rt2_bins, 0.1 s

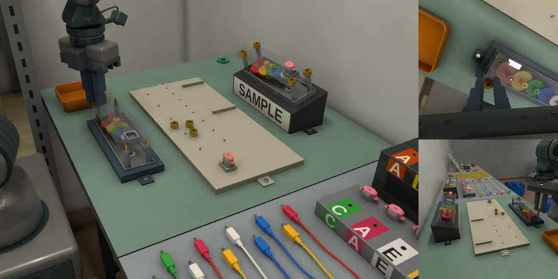R 284 87 893, 0 0 -100, 53 -85 0, 15. Camera 112 -695 1275, 41 74 -53, 88 -48 1

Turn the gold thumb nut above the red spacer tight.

0 128 128 128 128 128 128 198
